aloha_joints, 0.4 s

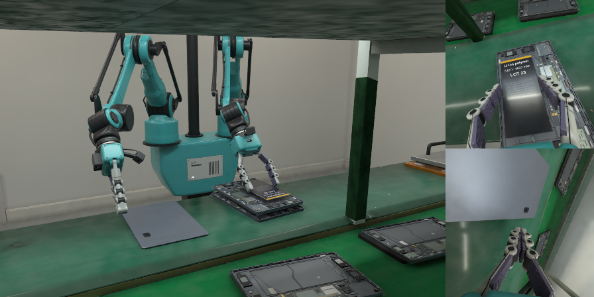R joints 32 50 129 28 53 49, 746 -506 58, 71 0 -71, 71 0 71, 0. L joints -28 45 134 -25 55 39, 721 -86 47, 66 5 -75, 6 -100 -1, 81. Torso joints 24. Camera 1630 -668 403, -87 43 -22, 44 90 0
[-0.487, 0.794, 2.343, -0.443, 0.968, 0.681, 0.70, 0.550, 0.872, 2.250, 0.482, 0.921, 0.854, 0.00, 0.024]

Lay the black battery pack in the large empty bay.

[-0.490, 0.800, 2.348, -0.451, 0.973, 0.694, 0.62, 0.550, 0.872, 2.250, 0.484, 0.921, 0.853, 0.00, 0.024]
